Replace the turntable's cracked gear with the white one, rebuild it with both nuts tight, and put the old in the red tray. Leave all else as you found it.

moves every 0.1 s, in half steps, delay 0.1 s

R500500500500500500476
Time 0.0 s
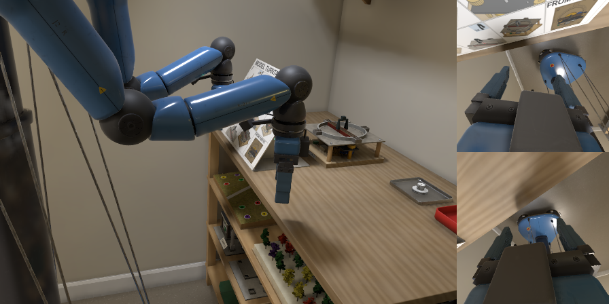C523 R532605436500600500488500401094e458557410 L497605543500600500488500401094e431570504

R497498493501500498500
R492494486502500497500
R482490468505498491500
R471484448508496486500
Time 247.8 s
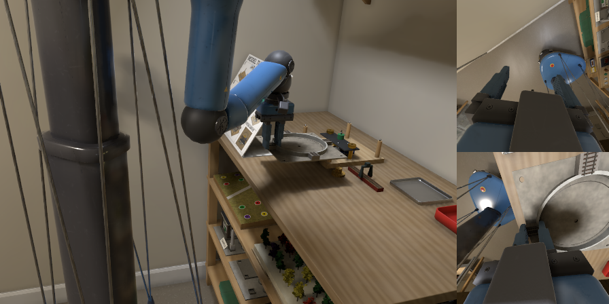C523 R536607506499600500596501528025e490569445 L379605578500600500592500460094e398570504

R595494523
R594498534
R590500548
R582498562
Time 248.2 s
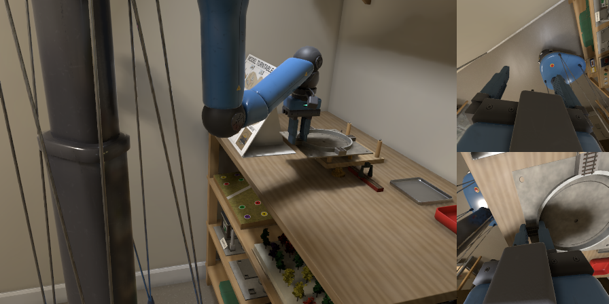C523 R555605511499600499596501528025e501570458 L379605579500600500592500460094e398570504

R571498574
R558498584
R545498590
R529498588
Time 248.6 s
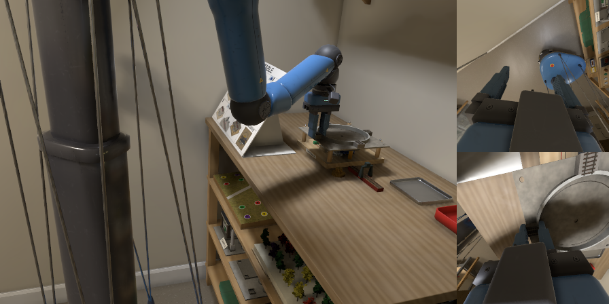C523 R571605526499600499596501528025e516567473 L380605579500600500592500460094e398570504

R520496579
R511498564
R505500548
R502504530
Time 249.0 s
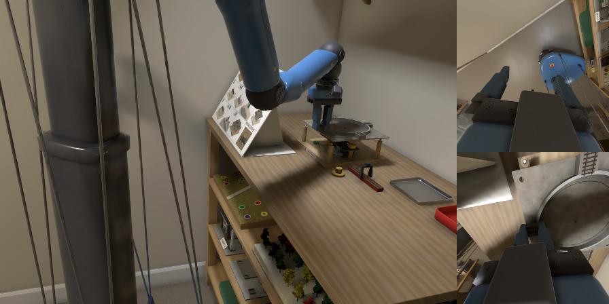C523 R577605543499600499596501528025e525561485 L380605579500600500592500460094e398570504

R501506513
hold
R498500499
R498498499501498498500
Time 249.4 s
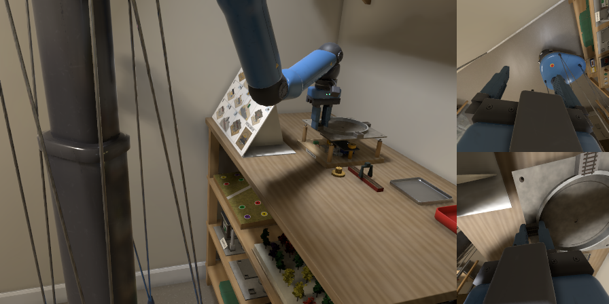C523 R577606548499600499596501528025e526560488 L379605579500600500592500460094e398570504

hold
R500498500501500498500
R500500500
R498502499
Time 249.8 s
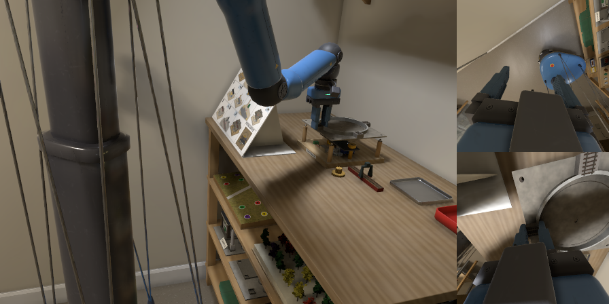C523 R577606548500600500596500529025e526560488 L379605579500600500592500460094e398570504

R498504499499502497500
R498506499
R500508500
R500508500
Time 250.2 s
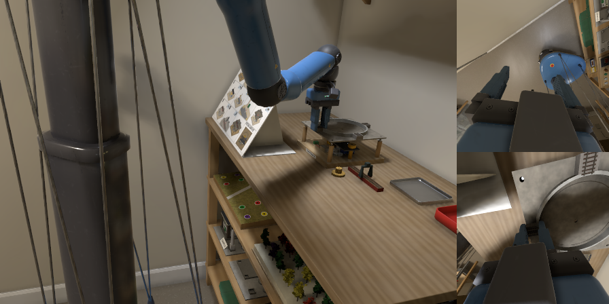C523 R577608547500600499596500528025e525560487 L379605579500600500592500460094e398570504

R501508498
R501510498
R501510498
R499510497
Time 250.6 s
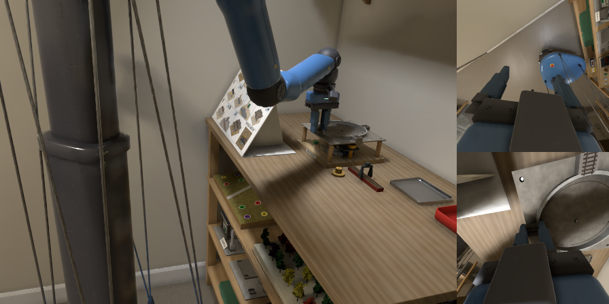C523 R577610548501600500596499528025e525560487 L379605579500600500592500460094e398570504

hold
hold
R500498500
hold
hold
hold
R501500498500500500517
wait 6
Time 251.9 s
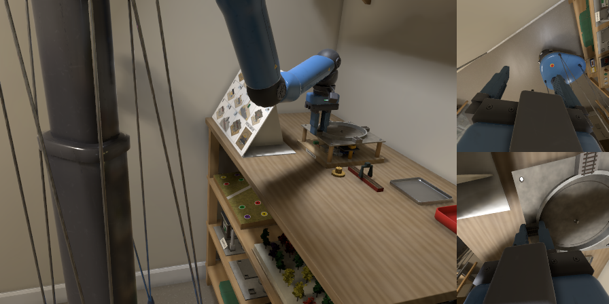C523 R577611548501600500596499528025e525560487 L379605579500600500592500460094e398570504

hold
hold
hold
R498496499
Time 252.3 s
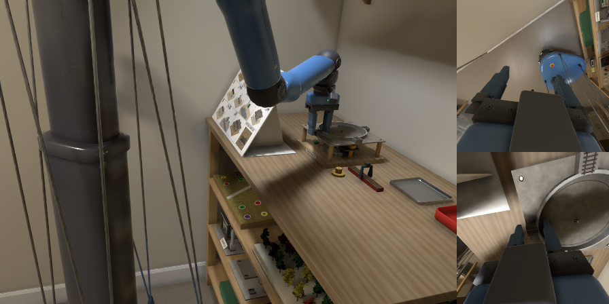C523 R577611548501600500596499528042e525560487 L379605579500600500592500460094e398570504

R498492499
R500484500
R500472500
R504464493
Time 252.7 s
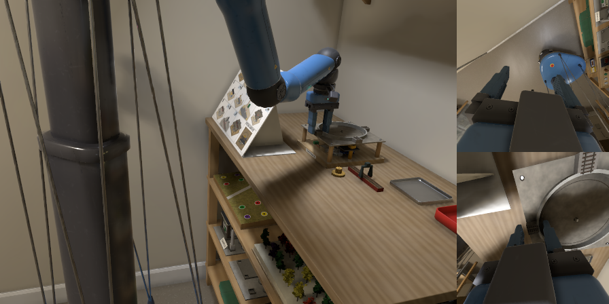C523 R577609547501600500596499528042e525560487 L379605579500600500592500460094e398570504

R514464478
R528468456499500502512
R541478431
R554488416500500500500
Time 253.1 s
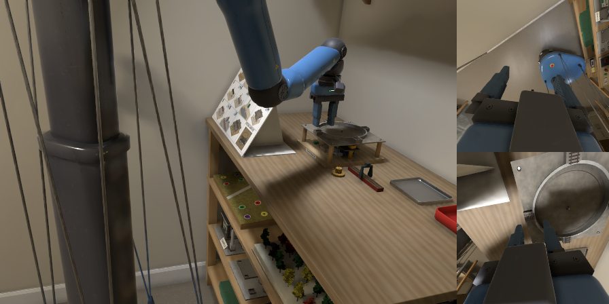C523 R580602543500600500596500528042e526560486 L379605579500600500592500460094e398570504

R558498409
R557504406
R556508408
R554516416
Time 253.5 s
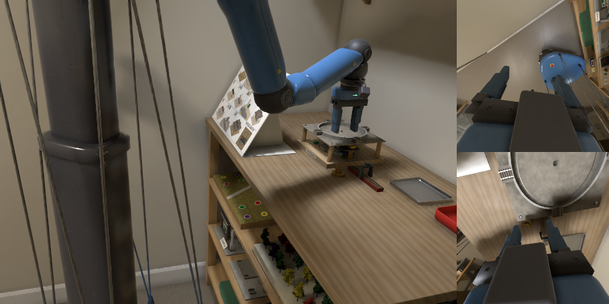C523 R592601523500600500596500528054e529562478 L379605578500600500592500460094e398570504

R546528428
R538538441
R525544461
R513540480
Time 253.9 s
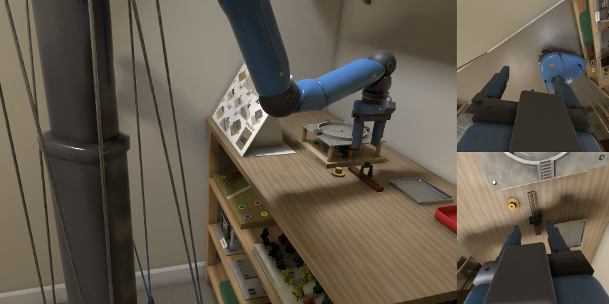C523 R603607507500600500596500528054e532562472 L379605578500600500592500460094e398570504

R504528493500500500500
R501516498
R500506500
hold
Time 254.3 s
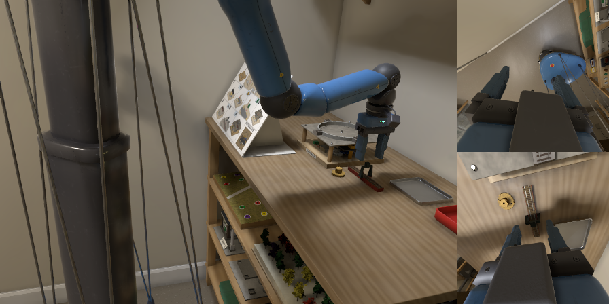C523 R605613504500600500596500528054e532562471 L379605579500600500592500460094e398570504

hold
R498510499
R497524501
R499542502
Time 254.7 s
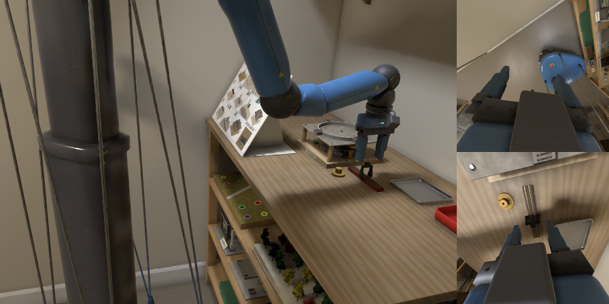C523 R605614504500600500596500528054e532562471 L379605579500600500592500460094e398570504

R502556501
R500554500
R500544500
R500530500
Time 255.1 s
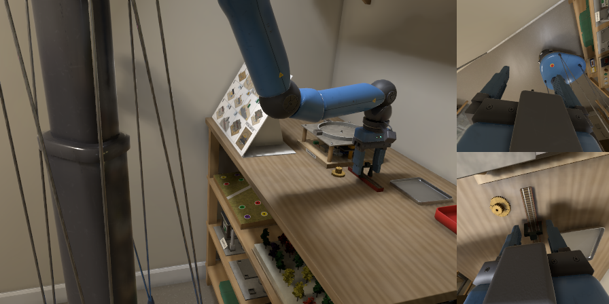C523 R604625504500600500596500528054e532562471 L379605579500600500592500460094e398570504

R500518500
hold
hold
R500500500500500500460
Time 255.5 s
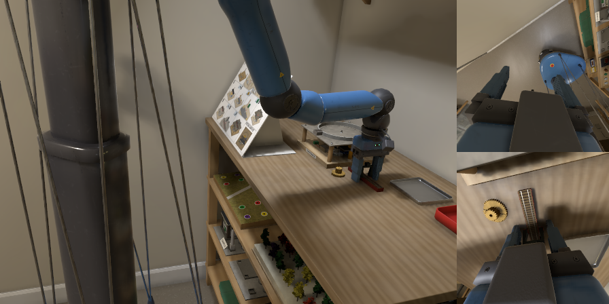C523 R604630504500600500596500528054e532562471 L379605579500600500592500460094e398570504

R500500500500500500460
R500500500500500500460
R500500500500500500460
R498500499500500500490
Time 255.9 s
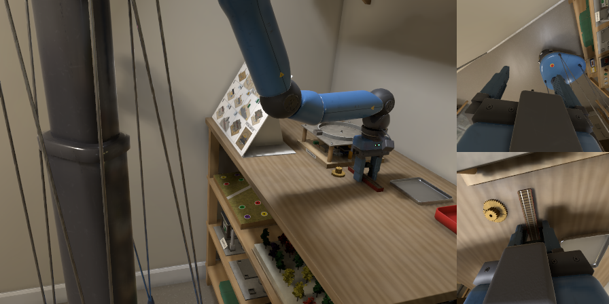C523 R605630504500600500596500528039e532562471 L379605579500600500592500460094e398570504

R500500500500500500490
R500500500500500500490
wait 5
R500488500
R500474500
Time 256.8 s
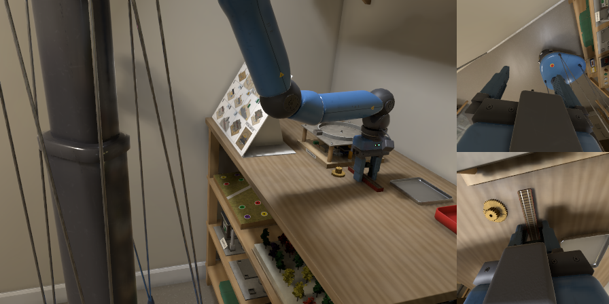C523 R604630504500600500596500528039e532562471 L379605579500600500592500460094e398570504

R500450500
R499428502
R498412506
R498406515
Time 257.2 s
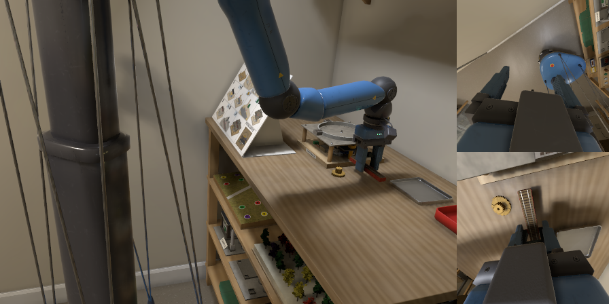C523 R604620504500600500596500528039e531562471 L379605579500600500592500460094e398570504

R496418528
R494438543
R493464562
R490484579
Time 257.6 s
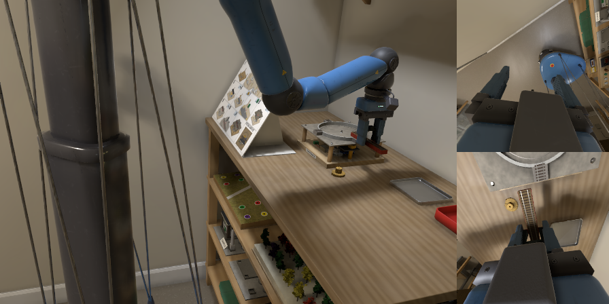C523 R604603509500600500596500528039e534561475 L379605578500600500592500460094e398570504

R489496592
R487500598
R486500600
R487500598
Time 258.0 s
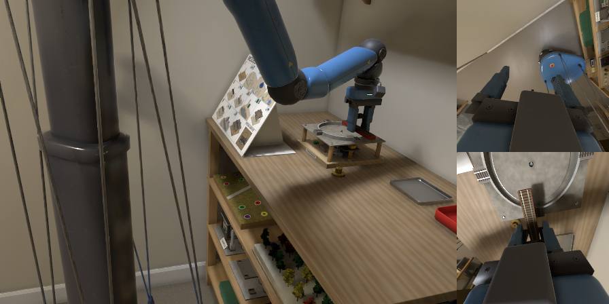C523 R601600530500600499596500528039e537556484 L379605579500600500592500460094e398570504

R489506588
R490514575
R493522552
R495528530
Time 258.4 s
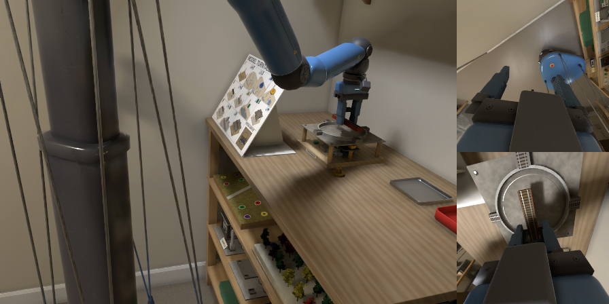C523 R599602550500600499596500528039e540550495 L379605579500600500592500460094e398570504

R498526511
R499516502
R500506500
hold
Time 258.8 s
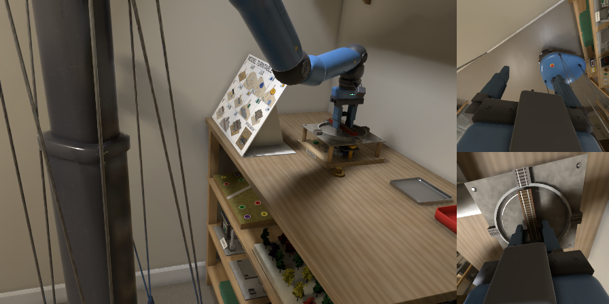C523 R598607554500600500596500528039e541548498 L379605579500600500592500460094e398570504

hold
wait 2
R500500500
R500504500499498497500
R499506502
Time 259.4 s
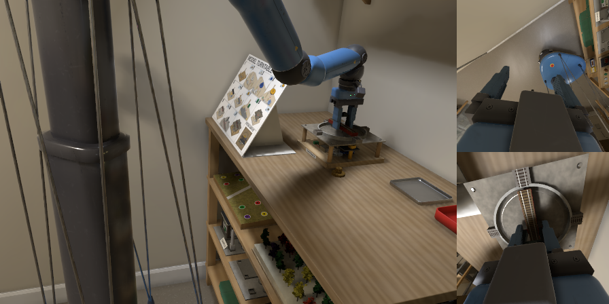C523 R598608554500600500596500528039e541548498 L379605579500600500592500460094e398570504

R499508502
R500510500
R501510498
R501510498
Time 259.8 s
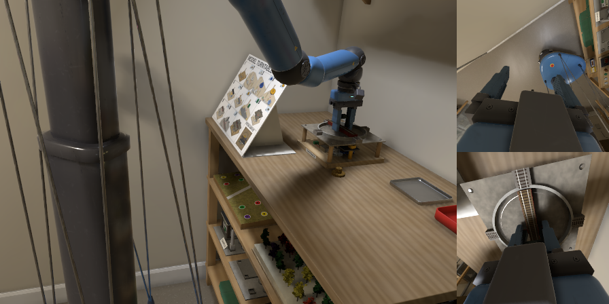C523 R598610554501600500596499529039e541548498 L379605579500600500592500460094e398570504

R500506500
R500502500
hold
hold
R498502499500500500515
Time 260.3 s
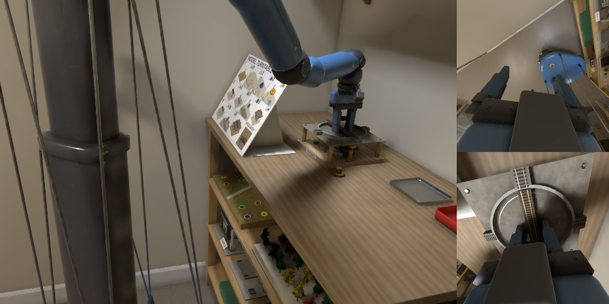C523 R598611554501600500596499529039e541548498 L379605578500600500592500460094e398570504

hold
hold
hold
hold
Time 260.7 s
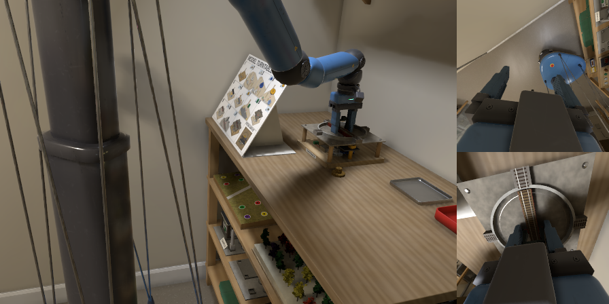C523 R598611554501600500596499529053e541548498 L379605579500600500592500460094e398570504

hold
R500496500
R500488500
R500476500
R502456501
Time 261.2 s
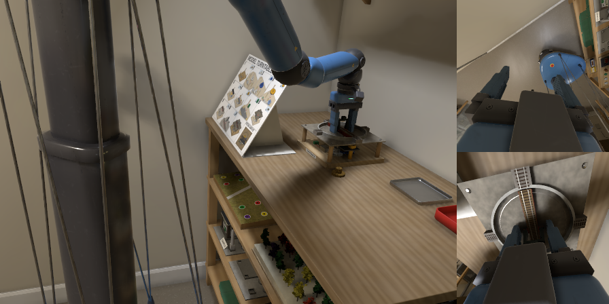C523 R598610554501600500596499529054e540548498 L379605579500600500592500460094e398570504

R500440500
R500436500
R498444492499506502500
R493466467499530502500
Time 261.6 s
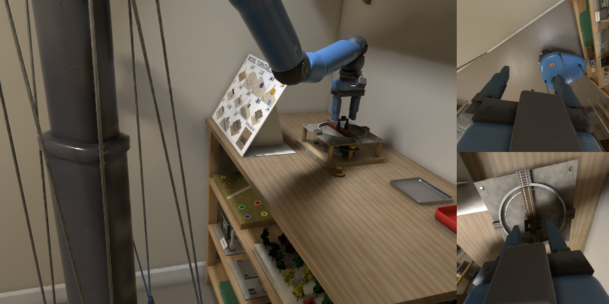C523 R598599554501600500596499529054e541548498 L379605579500600500592500460094e398570504

R485488438500554500479
R477500417500572500500
R475500406502582501500
R473502405502586501500
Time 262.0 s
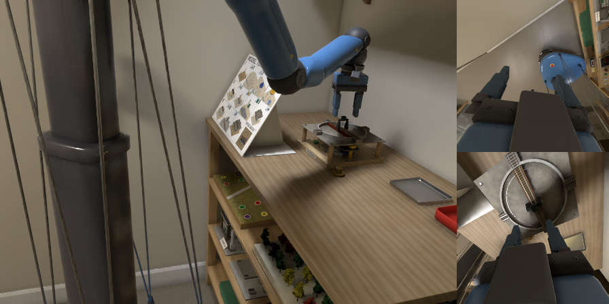C523 R595594542501600500600499493054e537554490 L379605579500600500592500460094e398570504

R474506410499588502500
R480512421499588502500
R484520433500580500500
R486534441499552502500
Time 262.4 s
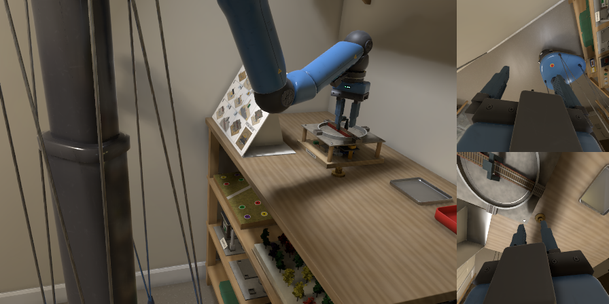C523 R590595522500600500574500433033e528562478 L379605578500600500592500460094e398570504

R487548449499526502500
R492564469500510500500
R496574488
R498568499
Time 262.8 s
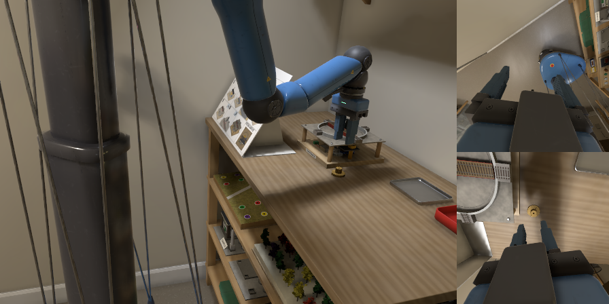C523 R587606512500600500553500415033e521566470 L379605578500600500592500460094e398570504

R499554502
R500534500
R500518500
R500508500
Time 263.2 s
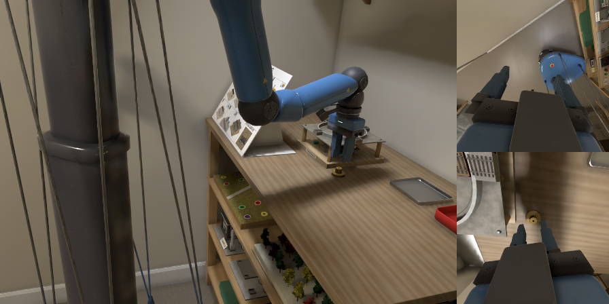C523 R587618512500600500554500416033e519567469 L379605579500600500592500460094e398570504

hold
hold
R500500500
R500508500
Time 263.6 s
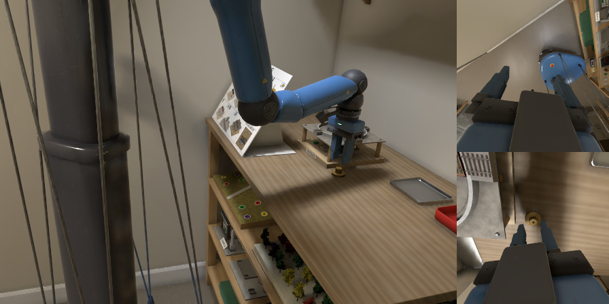C523 R587619512500600500554500416033e519567469 L379605578500600500592500460094e398570504

R501520498
R501530498
R502534501
R500526500
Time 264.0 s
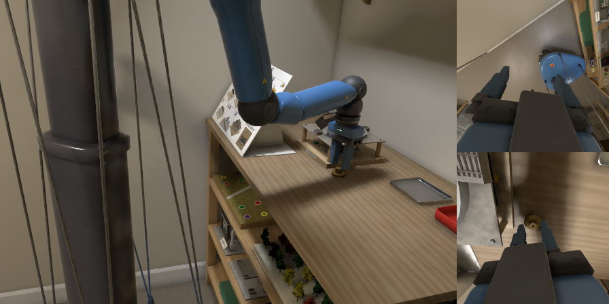C523 R587624512500600500554500416033e519567469 L379605579500600500592500460094e398570504

R500514500
R500506500
hold
hold
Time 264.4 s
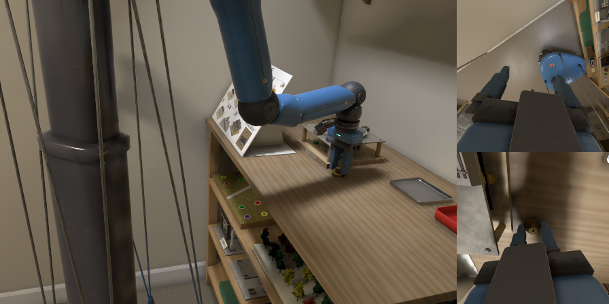C523 R587627512500600500554500416033e519567469 L379605579500600500592500460094e398570504

R500500500500500500467
hold
hold
hold
hold
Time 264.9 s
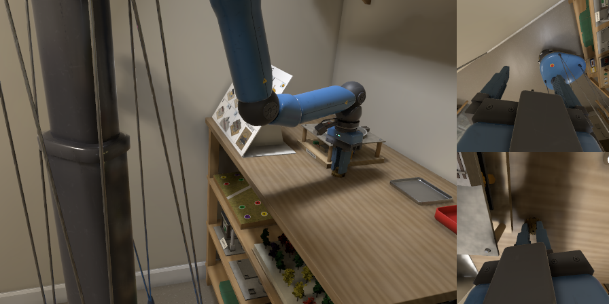C523 R587628512500600500554500416016e519567469 L379605579500600500592500460094e398570504

hold
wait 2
R501488498
R503476495
R516462479
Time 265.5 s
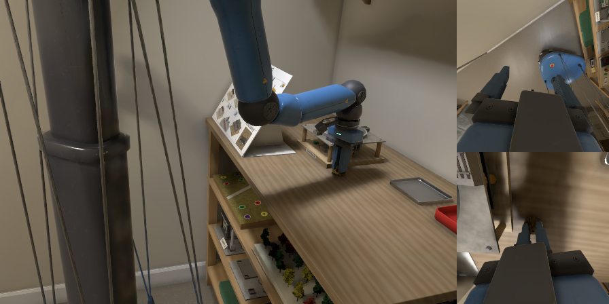C523 R587626512500600500554500416016e519567469 L379605579500600500592500460094e398570504

R531454463500502500500
R544458445500510500500
R555470433499516502500
R562480426499522502500
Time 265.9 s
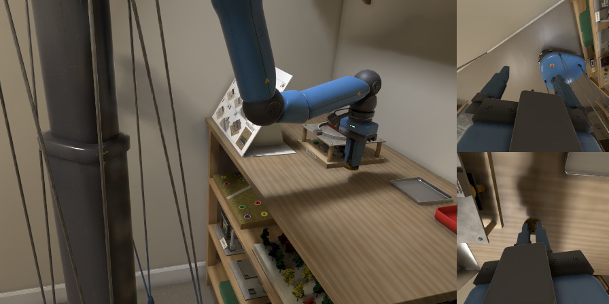C523 R595617502500600501549500413016e522566468 L379605579500600500592500460094e398570504

R563486424498528499500
R562490421498528499500
R564492422498526499500
R564496422498524499500
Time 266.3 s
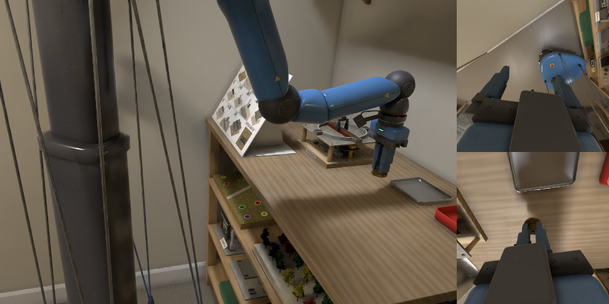C523 R609614485499600500531500405016e531564465 L379605579500600500592500460094e398570504

R564498422500522500500
R564500422500522500500
R564500422498522499500
R564498422498522499500
